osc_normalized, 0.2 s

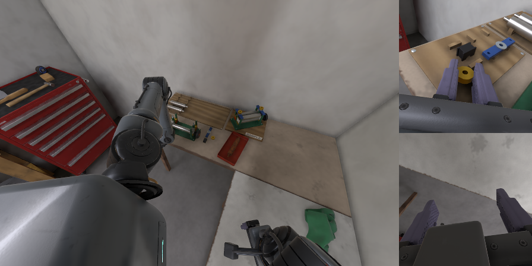R 320 24 243, 0 0 -100, 0 -100 0, 94. L -41 738 21, -18 91 -37, 98 20 0, 25. Base. Head 82 52. Camera 171 74 755, 9 61 -79, 99 -14 0

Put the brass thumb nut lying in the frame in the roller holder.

[0.000, 0.000, 0.000, 0.000, 0.000, 0.000, -1.00, 0.000, 0.000, 0.000, 0.000, 0.000, 0.000, 0.15, 0.000, 0.000, 0.000, 0.000, 0.000]
